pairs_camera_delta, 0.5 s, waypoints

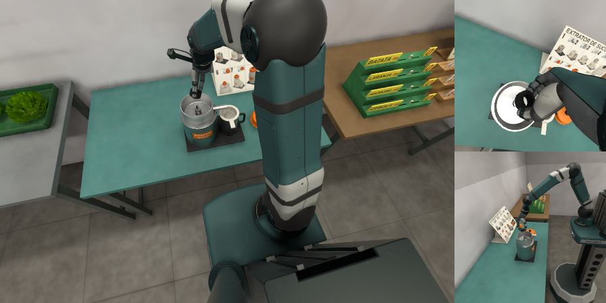R -119 -229 745, -22 74 63, 9 -63 77, 36, tips 16 20 124, 22 72 125, 4 71 125. Base. Head -14 63. Camera 848, 0 -46 -89

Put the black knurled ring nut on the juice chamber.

position x=-6 y=+16 z=+13 rotation rx=+16.5 ry=-9.8 rz=-29.2 grip=-15 thumb thumb_x=+2 thumb_y=+20 thumb_z=-4 index index_x=-1 index_y=-12 index_z=-3 middle middle_x=+0 middle_y=-7 middle_z=-2 | base forward=+0 left=+0 turn_left=+0.0
